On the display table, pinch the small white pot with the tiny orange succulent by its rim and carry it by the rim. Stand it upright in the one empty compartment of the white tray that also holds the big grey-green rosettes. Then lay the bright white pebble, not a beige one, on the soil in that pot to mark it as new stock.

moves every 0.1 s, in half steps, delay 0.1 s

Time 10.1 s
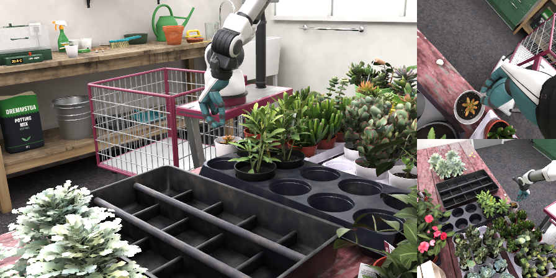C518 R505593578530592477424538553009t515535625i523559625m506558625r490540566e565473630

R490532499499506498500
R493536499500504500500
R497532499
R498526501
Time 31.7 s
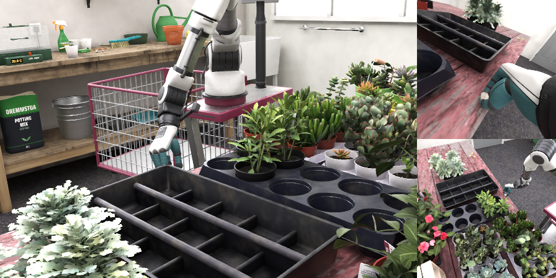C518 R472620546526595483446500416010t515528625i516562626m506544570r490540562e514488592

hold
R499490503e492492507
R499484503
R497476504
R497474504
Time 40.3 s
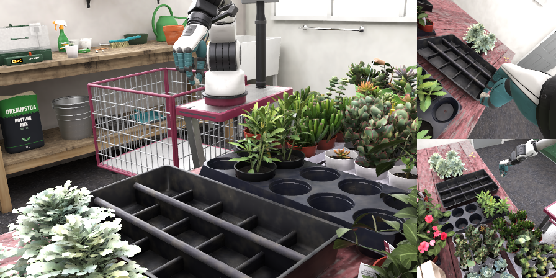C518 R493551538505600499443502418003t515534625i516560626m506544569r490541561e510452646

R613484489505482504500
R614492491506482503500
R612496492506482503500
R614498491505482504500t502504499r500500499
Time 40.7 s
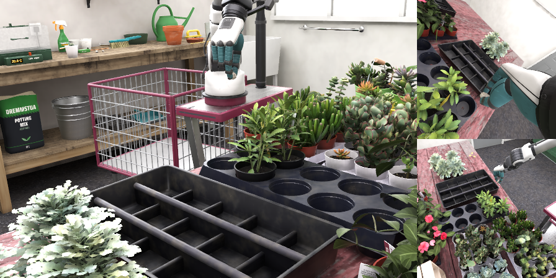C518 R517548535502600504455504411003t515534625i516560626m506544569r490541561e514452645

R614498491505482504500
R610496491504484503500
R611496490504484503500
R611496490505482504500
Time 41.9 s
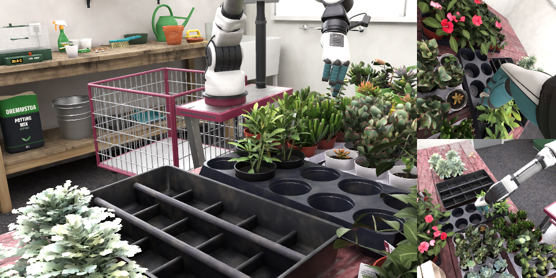C518 R579563530490599513488512401003t517534625i516560626m506544569r490541560e533465621

R496604505500496500500
R490596503
R493584504
R493560504
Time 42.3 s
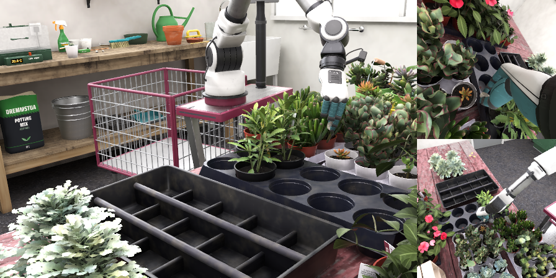C518 R578586530489599513490512401003t516534625i516560626m506544569r490541560e539471614

R496540505
R499520503
R498506501
hold
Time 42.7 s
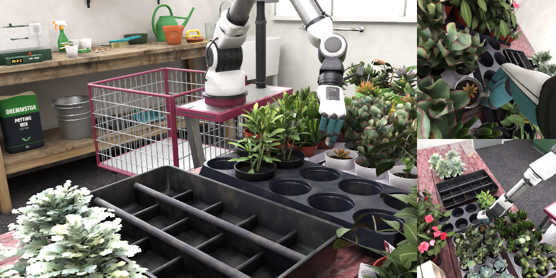C518 R577594530489599513490512401003t516534625i516560626m506544569r490541560e542475611

hold
hold
R500506504
R498516505
R500518504
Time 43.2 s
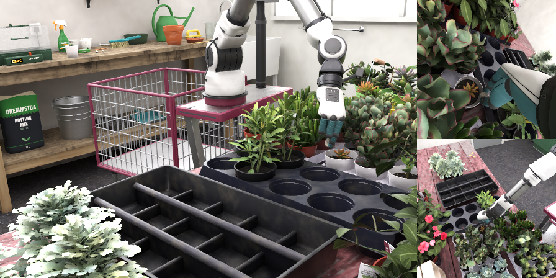C518 R577596531489599513490512401003t516534625i516560626m506544569r490541560e543475610

R502514503
R502512503
R504510503
R503508501
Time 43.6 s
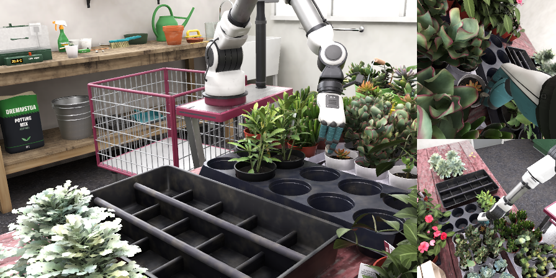C518 R577600531489599513490512401003t516534625i516560626m506544569r490541560e544477609

R503506501
R503506501
R504506503500500500500
R502506503
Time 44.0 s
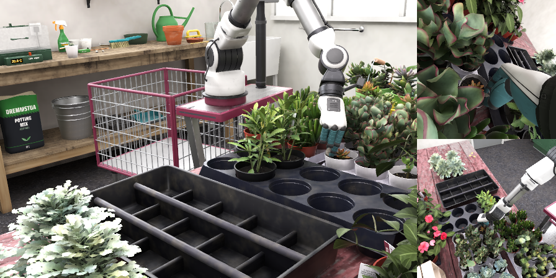C518 R578601530489599513490512401003t515534624i516560626m506544569r490541560e546479608

R501508502
R499510503t504504499i500494498
hold
hold
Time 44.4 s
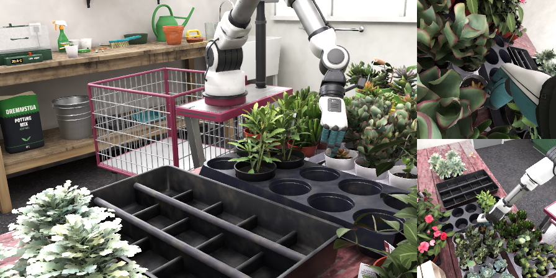C518 R578602530489598514490512401003t513533624i516559626m506544569r490541560e546479608

hold
R499502503
R499496503e507500505
R501494502
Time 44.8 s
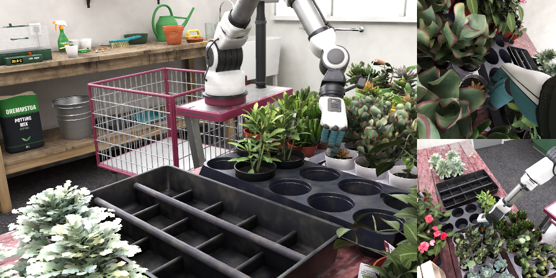C518 R578602530489598514490513401003t515533624i516559625m506544569r490541560e545479607

R505492502
R503498501
R501502502
R499504503
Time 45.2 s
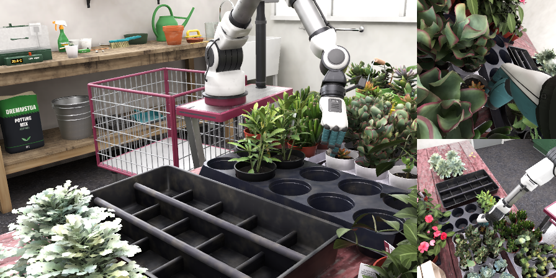C518 R579602530489599513490512401003t517533624i516559625m506544569r490541560e547479608

R500504504
Rt500505499
R499498503
hold
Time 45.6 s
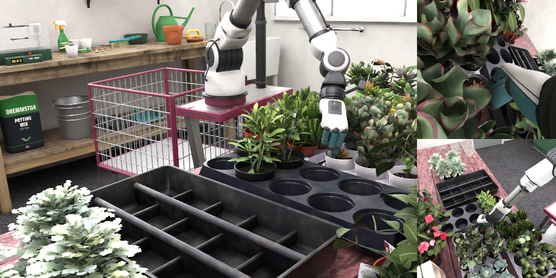C518 R579603530489599513490512401003t517533624i516559625m506544569r490541560e547480608

hold
R499498503
Rt499504499i500497499
R501498502t500501500i500499500
Rt500499500i500501500
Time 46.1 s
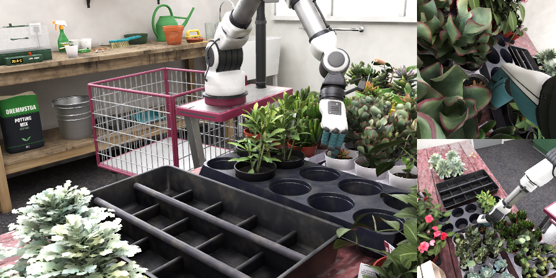C518 R579603530489599513490512401003t517533625i516559625m506544569r490541560e547480608

Rt501497500i500502500
hold
hold
Rt499500500i499502500m500500502r500500502
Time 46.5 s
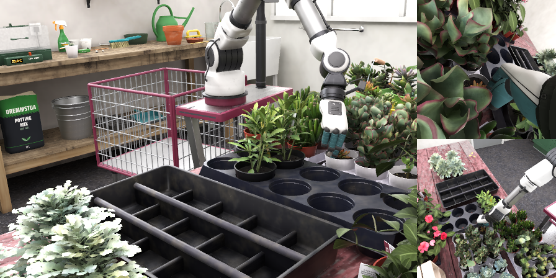C518 R579604530489599513490512401006t517531625i516561626m506544569r490541560e548480607

R499494503r500499503
R499492503i500501500m500499503r500499504
R497486504t499500500m500500502r500499503
R497480502t499500500m500500502r500500502
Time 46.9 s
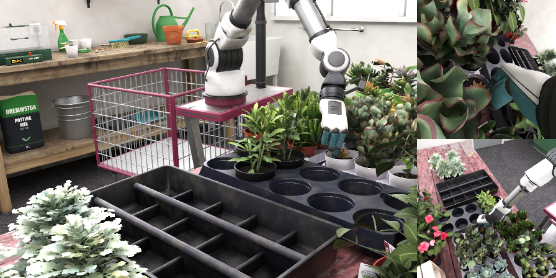C518 R579603530489599513490512401007t516531625i515562626m507543571r490540563e547480608

R498470501m500500502
R499460503m500500502r500500501
R500446504
R501434502
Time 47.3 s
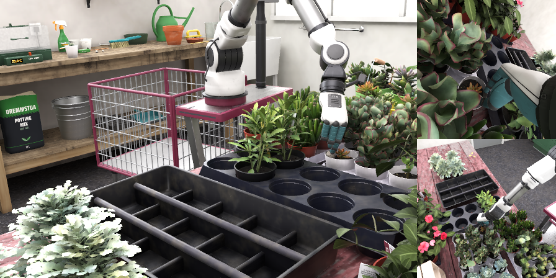C518 R579598530489599513490512401007t515531625i516562626m507543573r490540565e545477609

R505420502
R504408500501500497500t500495500i500505500
R504398503502500495500t500485500i500515500
R501396502501502490500e467468535
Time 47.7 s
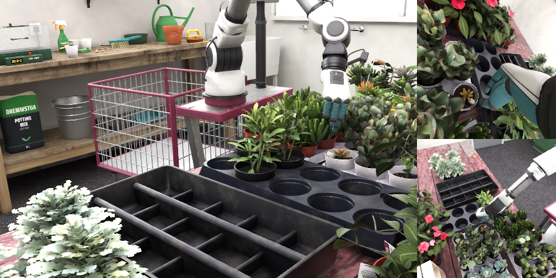C518 R579581530490599513490512401008t515530625i516563626m507543574r490540566e538471614

R499398503501504481500
R497402504500504475500
R495412503500504472500
R495424503501504474500
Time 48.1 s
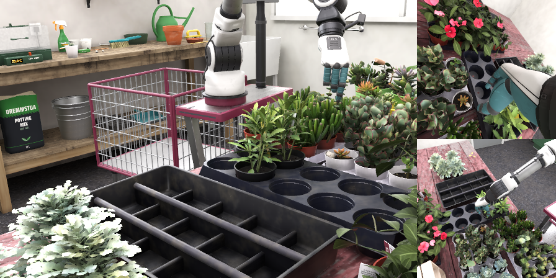C518 R580560530503599514490514402029t515516625i516577626m507543574r490540566e529463622

R495442503502502478500
R497458504502502483500e464494506
R497474504500502488500e471498498
R497484502e482500496
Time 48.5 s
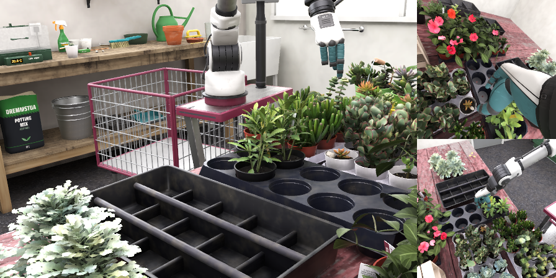C518 R580547530519597515490517402030t515516625i516577626m507543574r490540566e521460626

R499492503501500497500
hold
hold
R500496504
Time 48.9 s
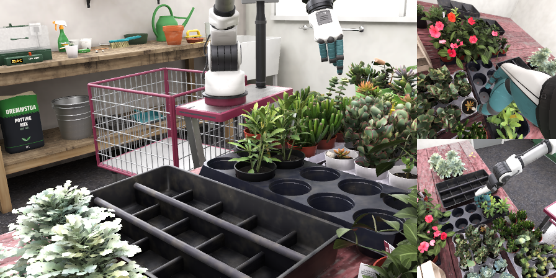C518 R580546530522596515490518402030t515516625i516577626m507543574r490540566e518460626

hold
hold
hold
hold
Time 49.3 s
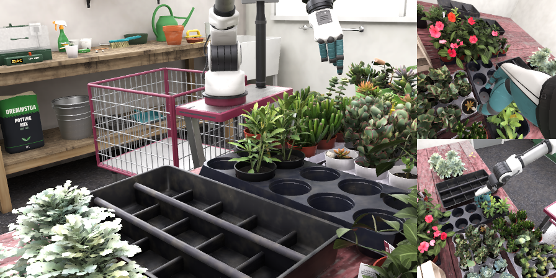C518 R580545530522596515490518402030t515516625i516577626m507543574r490540566e518460626

hold
hold
hold
hold
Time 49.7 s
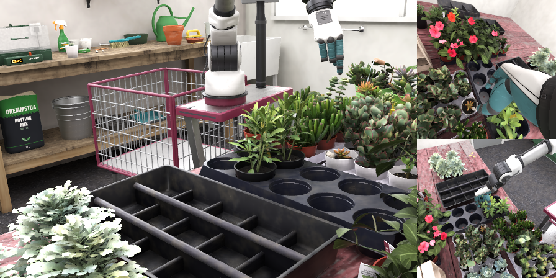C518 R580545530522596515490518402030t515516625i516577626m507543574r490540566e518460626

done
